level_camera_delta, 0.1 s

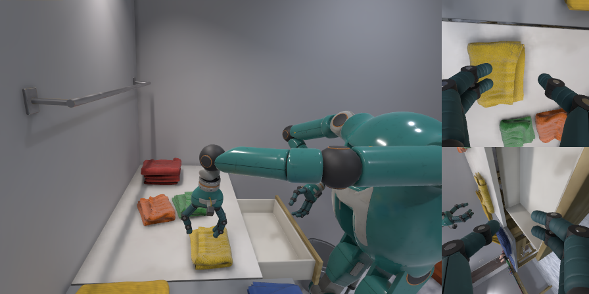R 350 533 922, -74 44 -51, 48 87 6, 42, tips 0 -30 145, 12 29 147, -12 29 147. L -25 449 621, -7 100 5, -99 -7 -11, 61, tips 0 39 145, 12 -38 146, -12 -38 147. Base. Camera 1356, 2 29 96, 100 -6 0

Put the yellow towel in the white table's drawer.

R478500493501500499501t500499500i500501500m500500500 L515501502501500502490t500495500i500505500m500505500 B500500500
